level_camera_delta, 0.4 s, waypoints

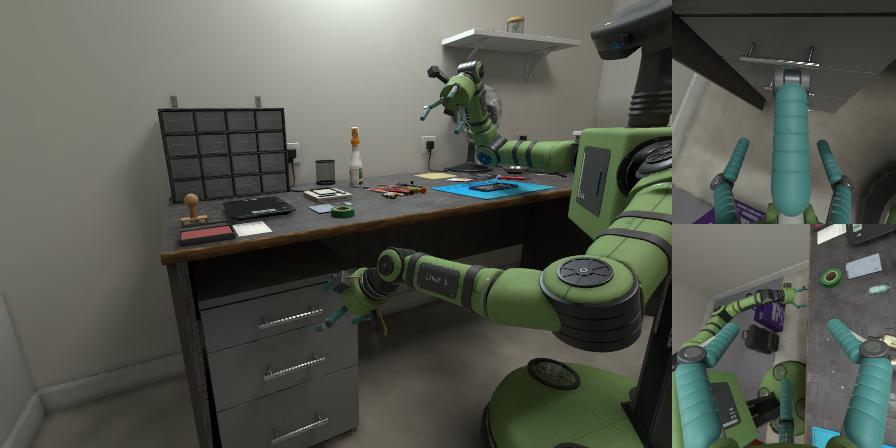R 284 -25 936, -53 55 -64, -76 3 65, 102. L -22 394 669, -56 68 47, 52 -15 84, 102. Camera 483, -1 27 96, 100 3 0

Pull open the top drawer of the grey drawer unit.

R500500500500500500501 L467525548500498502447
